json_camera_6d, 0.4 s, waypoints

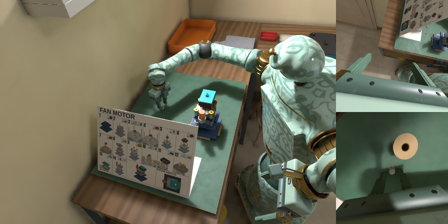R -31 -41 1241, 11 69 72, 66 -59 47, 36. L 242 213 587, -37 50 78, 36 -70 61, 110. Base. Camera 1728, -11 -69 -72
{"right": {"position": [-0.031, -0.041, 1.241], "rotation": [-0.747, -0.421, 0.516, 0.657, -0.591, 0.468], "gripper": 0.036}, "left": {"position": [0.242, 0.213, 0.587], "rotation": [-0.856, -0.511, -0.083, 0.360, -0.702, 0.614], "gripper": 0.110}, "base": [0.000, 0.000, 0.000]}

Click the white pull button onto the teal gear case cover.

{"right": {"position": [-0.030, -0.030, 1.254], "rotation": [-0.746, -0.421, 0.516, 0.657, -0.591, 0.469], "gripper": 0.036}, "left": {"position": [0.242, 0.213, 0.587], "rotation": [-0.856, -0.511, -0.083, 0.360, -0.702, 0.614], "gripper": 0.110}, "base": [0.000, 0.000, 0.000]}
